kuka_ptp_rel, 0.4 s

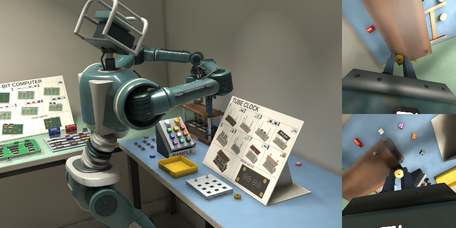R joints 98 9 -92 80 -83 91 -87, 477 14 955, 0 -1 -100, -38 -93 0, 22. L joints 109 35 -112 77 107 -84 90, 548 223 955, -1 0 -100, -79 61 1, 22. Torso joints 340. Base. Camera -531 -1579 1512, 44 85 -28, 88 -47 -5

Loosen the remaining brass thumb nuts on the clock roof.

R: PTP_REL {A1 -1.24, A2 0.10, A3 1.63, A4 0.40, A5 -1.79, A6 1.12, A7 -47.28}
R: GRIP(14.1)
L: PTP_REL {A1 2.10, A2 -0.75, A3 -3.60, A4 0.41, A5 1.91, A6 1.92, A7 47.15}
L: GRIP(14.1)
